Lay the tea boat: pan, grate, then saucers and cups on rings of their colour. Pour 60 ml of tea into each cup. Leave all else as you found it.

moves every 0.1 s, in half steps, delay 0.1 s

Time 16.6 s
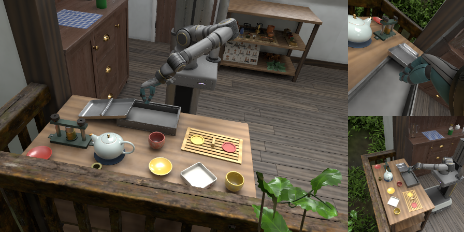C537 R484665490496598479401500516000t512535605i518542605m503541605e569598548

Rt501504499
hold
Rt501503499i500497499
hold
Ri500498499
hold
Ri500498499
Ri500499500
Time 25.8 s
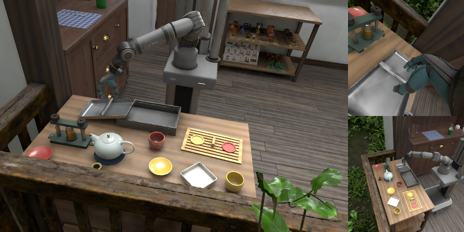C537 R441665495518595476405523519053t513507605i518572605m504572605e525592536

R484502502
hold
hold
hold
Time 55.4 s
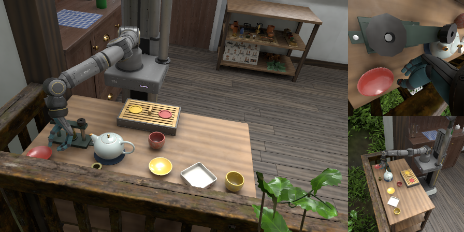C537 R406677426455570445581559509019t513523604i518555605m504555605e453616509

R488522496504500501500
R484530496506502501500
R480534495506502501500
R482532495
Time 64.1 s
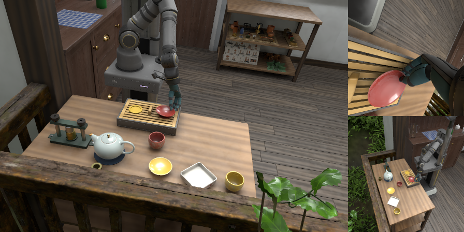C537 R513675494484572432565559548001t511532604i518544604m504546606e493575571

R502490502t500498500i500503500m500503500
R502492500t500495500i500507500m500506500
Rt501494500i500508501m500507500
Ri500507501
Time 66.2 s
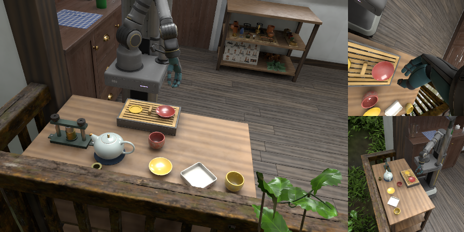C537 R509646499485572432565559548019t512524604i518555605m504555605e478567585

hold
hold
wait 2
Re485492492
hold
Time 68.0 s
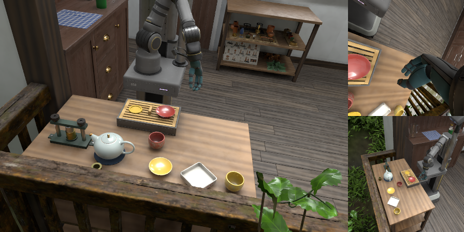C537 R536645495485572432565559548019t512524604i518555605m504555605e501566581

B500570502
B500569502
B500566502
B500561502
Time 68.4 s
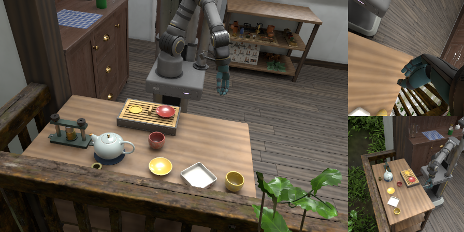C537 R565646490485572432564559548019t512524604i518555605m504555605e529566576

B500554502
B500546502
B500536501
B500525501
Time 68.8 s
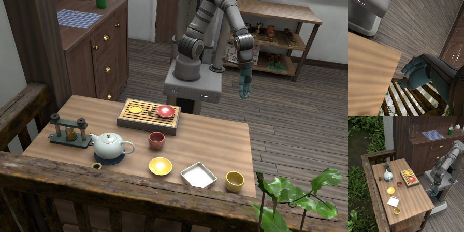C537 R587646487485572432564559549019t512524604i518555605m504555605e552566573

B500513500
hold
hold
hold
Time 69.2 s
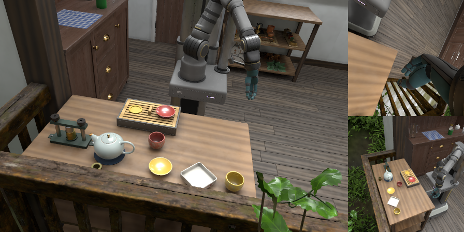C537 R592646486486572432564559549019t512524604i518555605m504555605e559566572

hold
hold
hold
R493502495
R486504488e507502495
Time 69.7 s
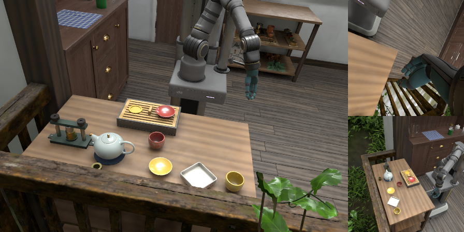C537 R592646486486572432564559549019t512524604i518555605m504555605e559566572

R473510476500502500500e512502488
R461516466500504500500
R444524451498506500500
R432528440498508498500
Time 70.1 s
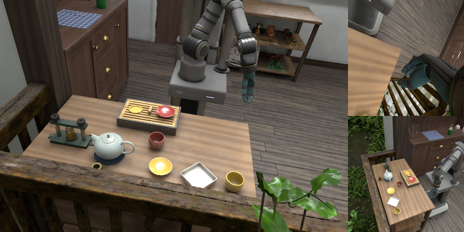C537 R587648482484572432565559548019t512524604i518555605m504555605e560566569

R421532430498508498500
R416534425500508500500
R414536423498508500500e509508423
R411536420498510500500
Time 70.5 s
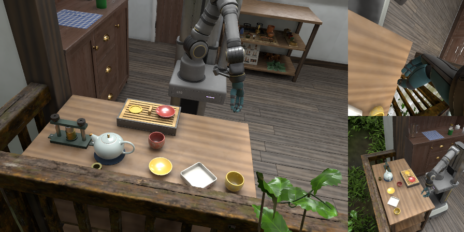C537 R573654470482572433567559544019t512524604i518555605m504555605e556564557

R411538420498510500500
R409538420500510500500
R410538422498510500500
R410538422498510498500
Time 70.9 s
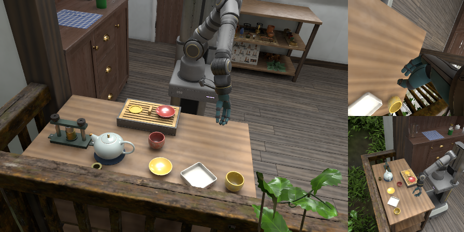C537 R557661456478571433570559540019t512524604i518555605m504555605e562568542

R410538422498510498500
R410538422498508498500
R410536422498508500500
R412536424498508500500
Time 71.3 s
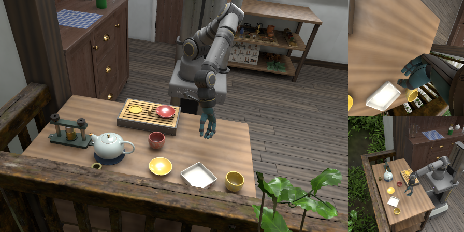C537 R541668442475571434573559536019t512524604i518555605m504555605e563577525

R416534427498510500500
R421532432498508500500
R433526444498506500500
R446522454498506500500
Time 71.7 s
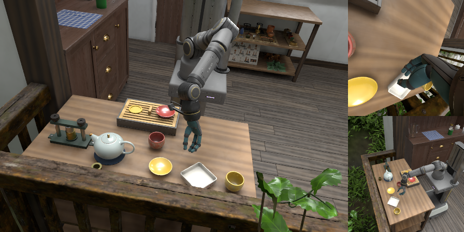C537 R526674429472571435575559532019t512524604i518555605m504555605e557588511

R464514468
R475508478
R487502490
hold
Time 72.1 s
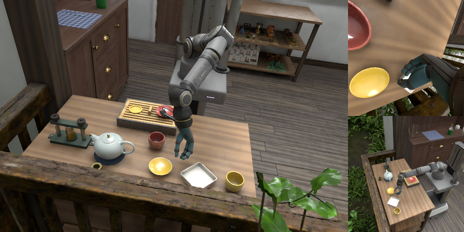C537 R520677423471571435575558530019t512524604i518555605m504555605e553594505

hold
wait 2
R496504499
R490510499
R480522495
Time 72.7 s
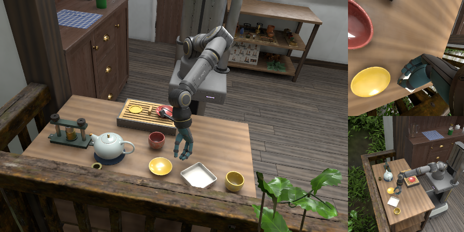C537 R520677423471570435575559530019t512524604i518555605m504555605e552595504

R473530494
R469536493
R473532494
R479526495
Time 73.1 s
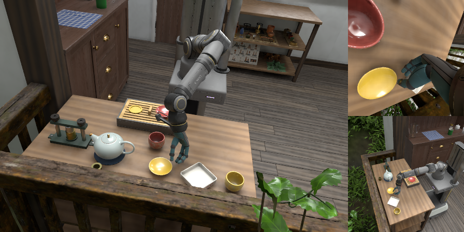C537 R516682422471570435575559530019t512524604i518555605m504555605e549598502

R486518496
R492510497
hold
hold
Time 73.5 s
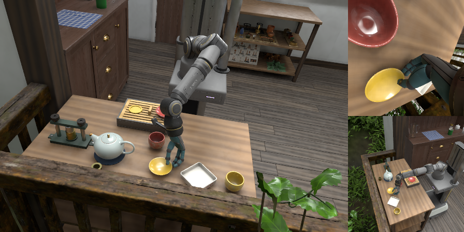C537 R513686422471570435575559530018t512524604i518554605m504555605e547601500

hold
R498504500t500504500i500496500m499495500
R498506500
R498508500t500504500i500496500m500495500
R498508500t500504500i500496500m500495500
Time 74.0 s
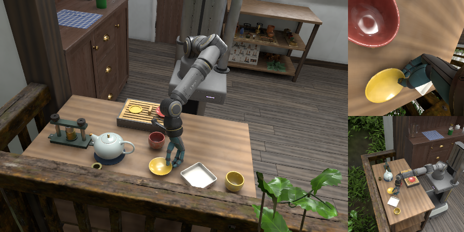C537 R513686421471570435575559530011t512527604i518550605m503551605e547601500

Rt500504500i500497501m500495500
Rt500504500i500497501m500495500
Rt500499500i500497501m500494500
R498500500t501502499i500500499m500499499
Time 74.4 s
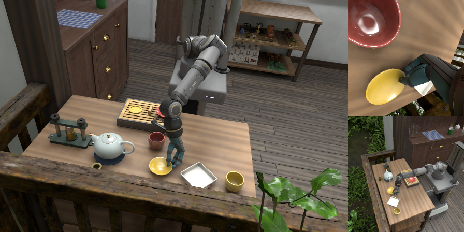C537 R513687421471570435575559530002t512530605i517544605m503545606e547602500

R498492500t501507498i500499499m500499499
R498482500t501510497i500498498
R498462500t501505499i500499499m500500499
R498446502i500498499m500498499
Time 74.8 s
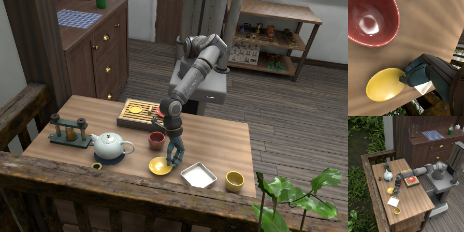C537 R512685421471570435575559529000t512533604i517544605m503545605e547601500

R497432504i500497499
R497428510t500504499
R486428526500498500500i500496499
R475432547500496500500
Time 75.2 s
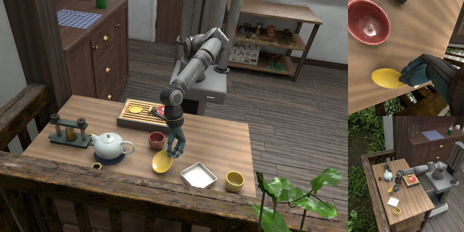C537 R512674422471570435575559530000t513532604i518544605m503544605e548596503

R461436573500492500500t500506498i500495498
R452444590500490500500t500507497m501498499e497438548
R446460605500490500500t500508497i499495498e491442547
R443476611500490500500
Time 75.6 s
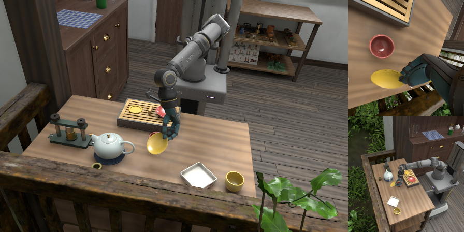C537 R505663436474570433574559533000t513532604i518543604m504544605e547585510

R441490615502488500500
R439494616502488500500
R439496616502488500500
R439496616500488500500
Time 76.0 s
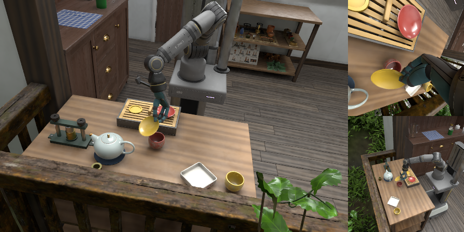C537 R496660456479570432571559538000t513532604i517543605m504544605e544576518

R441498617500488500500
R441498617502488500500
R443498613502490500500
R444500605502490500500
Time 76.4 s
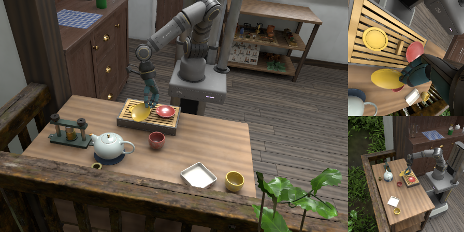C537 R485660477484570430568559543000t513532604i517543605m504544605e538571526

R453506588502492500500
R461512571502492500500
R475514549t500507498m500499500
R483512530t500505499i500496499m499500501
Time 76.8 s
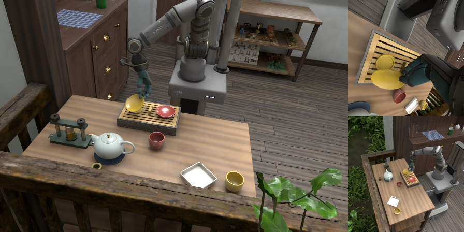C537 R478661493488570430566559547000t513532604i517543605m504544605e533569528

R492506513500498500500
Rm500499499
hold
R500500500
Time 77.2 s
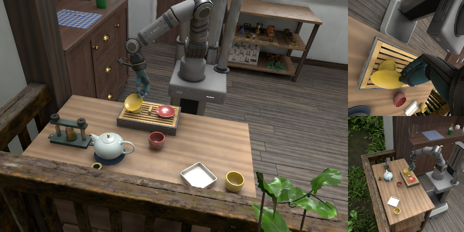C537 R476662496489570429565559548000t513532604i518543605m503544605e531570528

hold
R500502500
R498508500
R496518501
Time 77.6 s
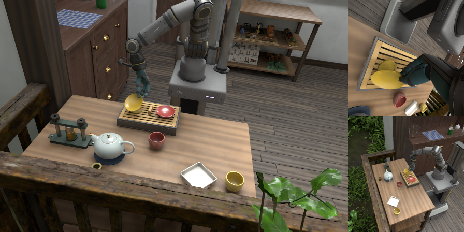C537 R476662496489570429565559548000t513532604i518543605m504544605e531570528

R497528504
R501536506e494516475
R506538511m500500501e495514479
R510536514
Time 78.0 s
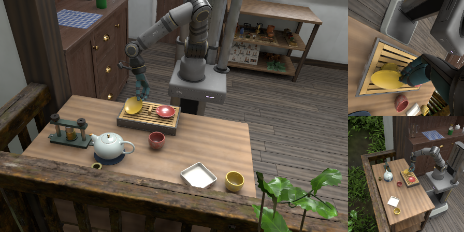C537 R476668497489570429565559548000t513532604i518543605m504544605e529572525

R512530512t500506498i500495498m500498500
R509526509
R507522507
R505520505
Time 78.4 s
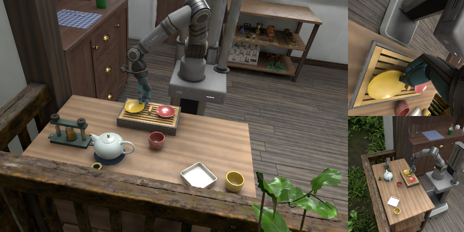C537 R478673499489570429565559548000t512533604i518542605m504545606e528573522

R504512503
hold
hold
Rt502508498i499495498m500496498
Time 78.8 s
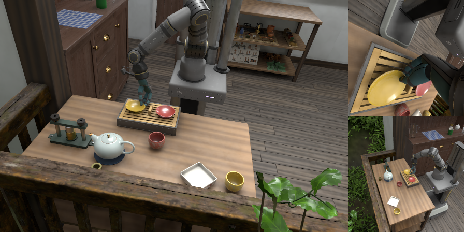C537 R479675500489570429565559548000t511532604i518542605m504545606e528574522

Rt503509498
Rt502507498i499496498
R500498500t501502499i500499499m500499499
R502496500t500499500i500501500m500501500
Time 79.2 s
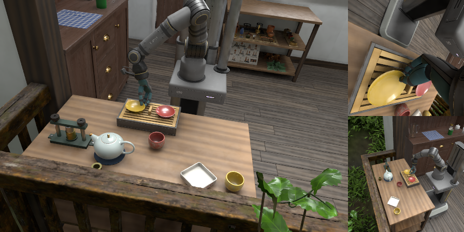C537 R479675500489570429565559548000t511532604i518542605m503545606e528574522

R504494503t500499500i500501500m500502500
R504492503t500498500i500502500m500502500
R504492503t500497500i500502500m500503500
R504494503t500494500i501507500m500507500
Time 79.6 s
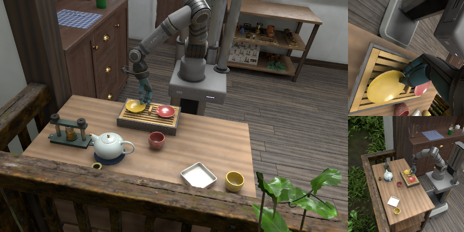C537 R479674500488570429565559548003t511530604i518544605m503547606e528573523

Rt501493500i500510500m500508499
R500498500t501495500
Rt501498500i499505501
Rm500501500
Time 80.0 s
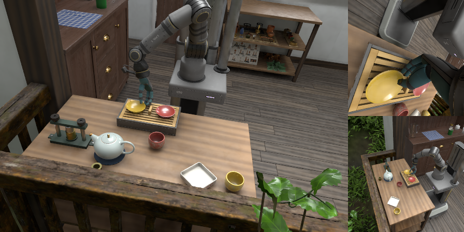C537 R480673500489570429565559548018t512524604i518554605m503555605e529572523

hold
R500498500t501498500i500502500m500502500
R504492503t501492500i500508500m500507500
R507484505t500487500i500513500m500513500
R515468510502502500500t500483500i500517500m500516500
R521456511504506501500t500482500i500518500m500518500
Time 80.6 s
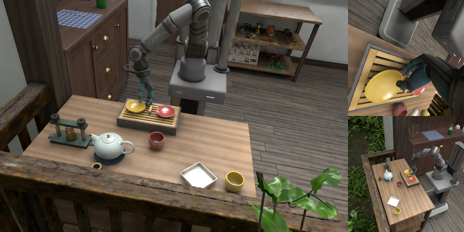C537 R480672501489570429565559548033t513517605i518562606m503562605e530571525

R522458501508518501500t500481500i500518500m500518500
R516470486512530504500t500482498i500517498m500518499
R509480477518538505500t500483494i500516494m500517496
R508482473518540505500t500484492i500515492m500516493e547504497
